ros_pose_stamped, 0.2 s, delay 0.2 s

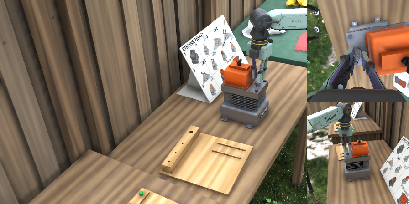R 579 22 216, 0 0 -100, 97 23 0, 17. Base. Camera -441 1065 1088, 73 -39 -56, -53 -84 -11
pose: {position: {x: 0.5788, y: 0.0220, z: 0.2161}, orientation: {x: -0.621, y: -0.784, z: -0.002, w: 0.000}}
gripper: {position: 0.0173}
base: {forward: 0.0000, left: 0.0000, turn_left: 0.000}

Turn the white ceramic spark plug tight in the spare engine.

pose: {position: {x: 0.5776, y: 0.0223, z: 0.2159}, orientation: {x: -0.213, y: -0.977, z: 0.000, w: 0.001}}
